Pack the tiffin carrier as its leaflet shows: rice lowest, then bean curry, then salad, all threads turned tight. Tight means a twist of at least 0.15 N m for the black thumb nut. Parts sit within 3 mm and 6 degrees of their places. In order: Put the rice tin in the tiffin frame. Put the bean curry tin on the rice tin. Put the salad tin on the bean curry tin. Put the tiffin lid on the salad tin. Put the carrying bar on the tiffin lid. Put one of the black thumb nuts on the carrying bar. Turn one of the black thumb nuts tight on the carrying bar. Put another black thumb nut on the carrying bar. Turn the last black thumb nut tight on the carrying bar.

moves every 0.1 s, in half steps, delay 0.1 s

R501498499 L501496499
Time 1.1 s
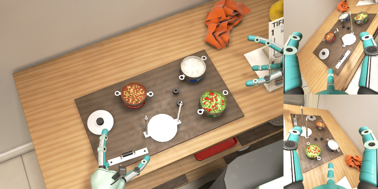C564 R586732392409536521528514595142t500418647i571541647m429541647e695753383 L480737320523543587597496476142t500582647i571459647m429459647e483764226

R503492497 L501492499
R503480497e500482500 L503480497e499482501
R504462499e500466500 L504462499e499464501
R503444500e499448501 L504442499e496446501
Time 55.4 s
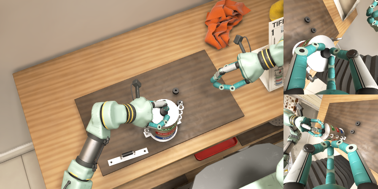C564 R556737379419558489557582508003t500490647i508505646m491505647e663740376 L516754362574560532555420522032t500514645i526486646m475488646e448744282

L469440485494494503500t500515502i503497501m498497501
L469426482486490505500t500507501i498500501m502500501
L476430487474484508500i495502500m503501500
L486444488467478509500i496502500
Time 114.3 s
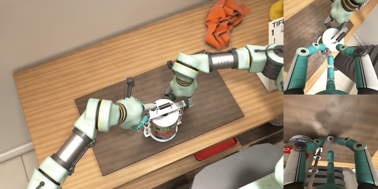C564 R532783386500600500600500499036t500474647i523513647m477513647e603723387 L500741355553575540577438515032t500524647i521488647m479488646e436702271

L497486494495472463500
L495486491494472462500
L492488488494474462500
L486490486492476466500
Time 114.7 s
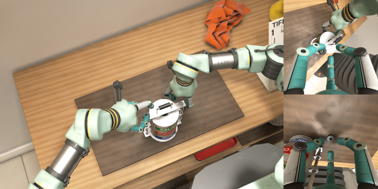C564 R532783386500600500600500499036t500474647i523513647m477513647e603723387 L499739355560565546560425527032t500524647i521488647m480488646e435705263

L482492481494482470500
L483494483495488480500
L490498487497494489500
L499498496
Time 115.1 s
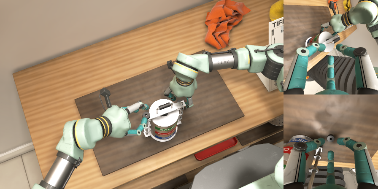C564 R532783386500600500600500499036t500474647i523513647m477513647e603723387 L496738352565558549546418534032t500524647i521488647m479488646e435707256

hold
hold
hold
hold
hold
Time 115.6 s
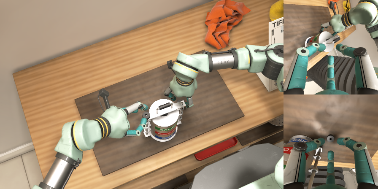C564 R532783386500600500600500499036t500474647i523513647m477513647e603723387 L496738352565557549546418534032t500524647i521488647m479488646e435707256

L506496497
hold
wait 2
R503510497t500501500i498499500m501499500
R503526497t500504499i494496498m505497498
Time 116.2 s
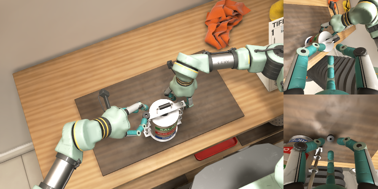C564 R532783386500600500600500499036t500475647i522513647m477513647e603723387 L496738352565557550546418534032t500524647i521488647m480488646e435707256

R504542499t500502500i498499500m502499500
R503550500t500503499i495497498m504498498 L504498499
R503546500t500500501i501501501m499500501
R503538497
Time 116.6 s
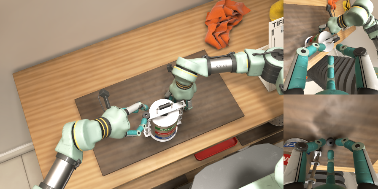C564 R532791386500600500600500499027t500478646i518511646m481511645e603728385 L496738352565557550546418534032t500524647i521488647m479488646e435707256

R503520497500500500500i502501501m499501501
hold
R503500500
hold
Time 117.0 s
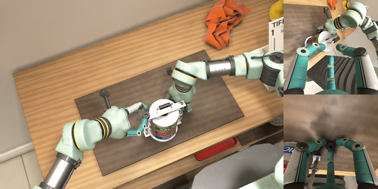C564 R532794386500600500600500499030t500477647i520512647m480512647e603730385 L496738352565557549546418534032t500524647i521488647m479488646e435707256

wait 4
R503496500
hold
hold
Rt500506500i495497500m504497500
hold
Rt500506500i495497500m504497500
Rt500506500i495497500m505498500
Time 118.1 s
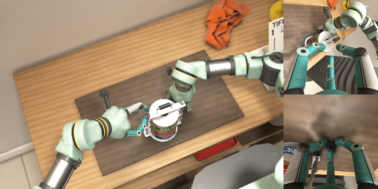C564 R533794386500600500600500499022t500482647i517510647m482510647e603730385 L496738352565557549546418534032t500524647i521488647m479488646e435707256

Rt500504498i496498498m503498498
Rt500506496i492495495m507496496
Rt500507496i491494494m509495495
hold
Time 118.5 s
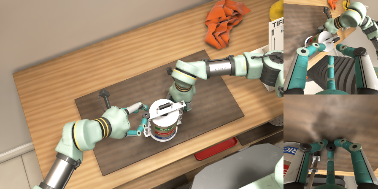C564 R533794386500600500600500499019t500483647i515509646m483509646e603730385 L496738352565557550546418534032t500524647i521488647m480488646e435707256

Ri492495496
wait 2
R503476497 Lt500495500i495502500m504502500
R503454497500502500500
R503418500500506500500e500456511 Lt500495500i495503500m504502500
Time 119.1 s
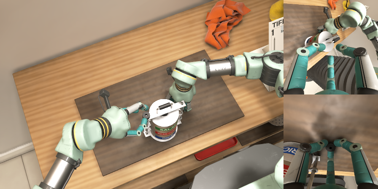C564 R532791386500600500600500499019t500483647i515509646m483509646e603728386 L496738352565557549546418534025t500520647i518489647m482489646e435707256

R503396500500508500500e498444513 Lt500495500i495503500m504503500
R503376500499508501500 Lt500495500i495503500m504503500
R503368497499508501500 Lt500495500i495503500m504503500
R503364497500510500500 Lt500495500i495503500m504502500
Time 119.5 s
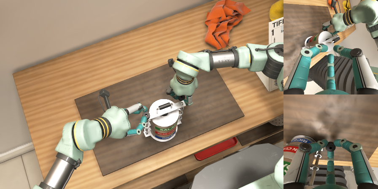C564 R533772386500600500600500494019t500483647i515509646m483509646e603717388 L496738352565557549546418534014t500514647i512493647m486492647e435707256

R503364497500510500500 Lt500495500m504502500
R503364497499510499500 Li497502500m504502500
R502366493499510499500e487414495 Lt500495498i493504496m506504497
R498376472499510499500 Lt500499500i499501500m502501500
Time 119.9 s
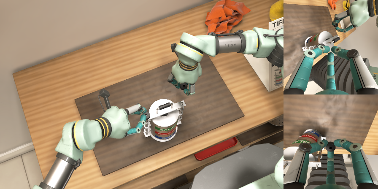C564 R533749386500600500599500488019t500483647i515509646m483509646e603701389 L496738352565557549546418534003t500509646i508496646m491495646e435707256

R494396445500510500500 Lt500501500
R491438418500510500500 Lm500500501
R488480406500510500500
R491516423
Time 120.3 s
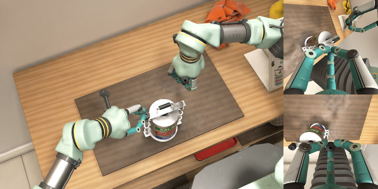C564 R531736376500600500599500483019t500483647i515509646m483509646e598693387 L496738352565557549546418534003t500510646i508495647m492495647e435707256

R496532452
R499526479
hold
hold
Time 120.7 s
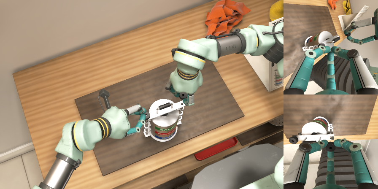C564 R530741368500600500598500481019t500483647i515509646m483509646e596697386 L496738352565557549546418534003t500510646i508495647m492495647e435707256

hold
hold
R506512497
R506526497
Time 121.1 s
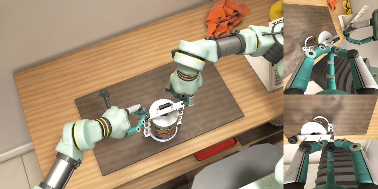C564 R530741368500600500598500481019t500483647i515509646m483509646e596698386 L496738352565557550546418534003t500510646i508495647m492495647e435707256

R506536497501502501500
R504534499i493496497m509495496
R504522499
hold
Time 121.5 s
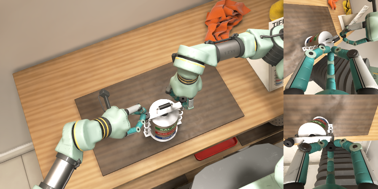C564 R530747368500600500598500480019t500483647i515509646m484509646e597702387 L496738352565557549546418534003t500510646i508495647m492495647e435707256

R503500497
hold
hold
R503500497
R501502499
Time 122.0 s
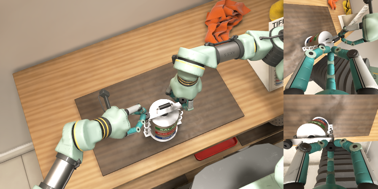C564 R530748368499600500598501480019t500483647i515509647m484509646e597702387 L496738352565557550546418534003t500510646i508495647m492495647e435707256

R501506499e494514500
R501508499
R504510499
R504512499
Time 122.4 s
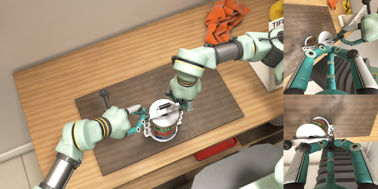C564 R530750368499600500598501480019t500483647i515509647m484509646e596704387 L496738352565557549546418534003t500510646i508495647m492495647e435707256

R504494499
hold
R503488497
hold
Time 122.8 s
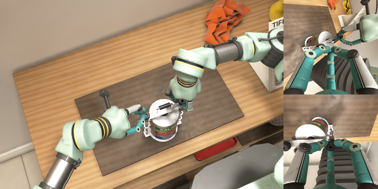C564 R530750368500600500598500480020t500483647i515509647m484509646e597705387 L496738352565557549546418534003t500510646i508495647m492495647e435707256

hold
hold
R504480499
R504464499
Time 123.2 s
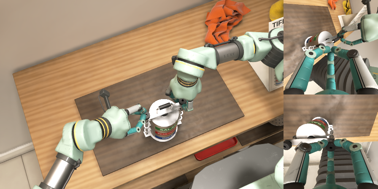C564 R530748368499600500598501480019t500483647i515509647m484509646e596704387 L496738352565557550546418534003t500510646i508495647m492495647e435707256

R506452497
R504454496
R504468496
hold
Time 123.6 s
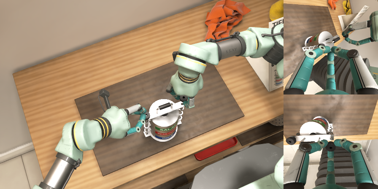C564 R530741367499600500598501480019t500483647i515509647m484509646e596698387 L496738352565557550546418534003t500510646i508495647m492495647e435707256

hold
hold
R503512500
R501526501500498497500
R500538500
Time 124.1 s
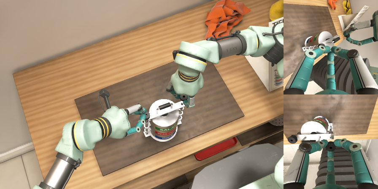C564 R530742367500600500598500480019t500483647i515509647m484509646e596699387 L496738352565557549546418534003t500510646i508495647m492495647e435707256

R500536500
R501524499
R504510499
Ri491496496m508494496
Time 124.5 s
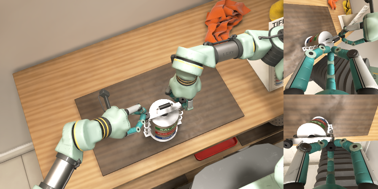C564 R530748368501600500598499481019t500483647i515509647m484509646e596702387 L496738352565557549546418534003t500510646i508495647m492495647e435707256

hold
hold
hold
R503502497
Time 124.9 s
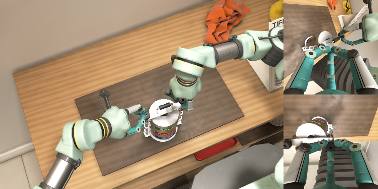C564 R530748368501600500598499481019t500483647i515509647m483509646e596702387 L496738352565557549546418534003t500510646i508495647m492495647e435707256

R503504497
R503508497
R503510497
R503512497
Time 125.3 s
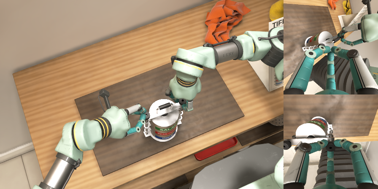C564 R530749368501600500598499481019t500483647i515509646m483509646e596703387 L496738352565557550546418534003t500510646i508495647m492495647e435707256

R504496499
Ri493495497m509495496
R503496500
hold
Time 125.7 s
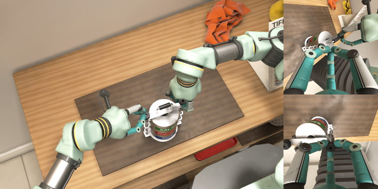C564 R530749368501600500598499481019t500484647i515509646m483509646e596703387 L496738352565557550546418534003t500510646i508495647m492495647e435707256

hold
hold
R501482499
R501468499
R501458499
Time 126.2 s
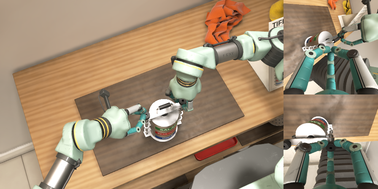C564 R530748368501600500598499481019t500483647i515509647m483509646e596701387 L496738352565557549546418534003t500510646i508495647m492495647e435707256

R504460499
R504470499
hold
hold
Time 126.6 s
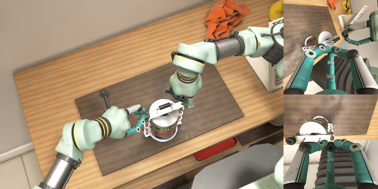C564 R530742368501600500598499481019t500483647i515509647m483509646e596697386 L496738352565557550546418534003t500510646i508495647m492495647e435707256

hold
Rm510495495
R503500497
R503512497500502503500
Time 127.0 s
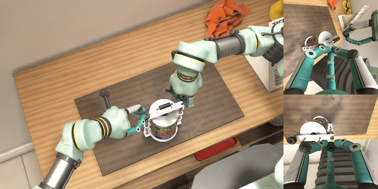C564 R530742368501600500598499481019t500483647i515509647m484509646e596697386 L496738352565557549546418534003t500510646i508495647m492495647e435707256

R503526497
R504534499
R504532499
R504522499
